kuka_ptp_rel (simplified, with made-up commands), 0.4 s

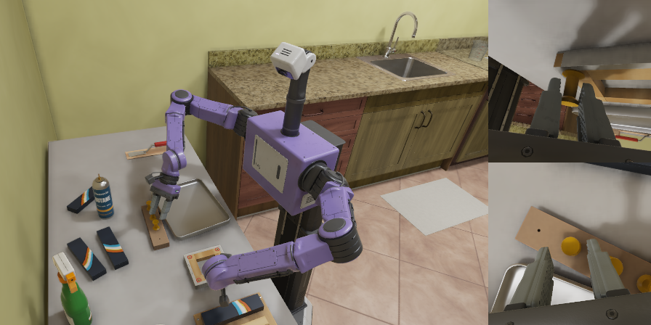R joints 104 52 69 120 -92 -65 -114, 516 -124 85, 44 23 -87, 46 -89 0, 39. L joints 114 51 43 101 124 84 47, 400 186 50, -48 -50 -72, 76 -65 -5, 22. Torso joints 820. Base. Camera 832 818 987, -49 -67 -56, -84 54 8

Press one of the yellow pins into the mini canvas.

R: PTP_REL {A1 -1.24, A2 -1.03, A3 -0.35, A4 -1.42, A5 -1.30, A6 1.40, A7 -0.82}
L: PTP_REL {A1 0.02, A2 -0.28, A3 -0.14, A4 -0.16, A5 -0.01, A6 0.05, A7 0.17}
L: GRIP(47.9)
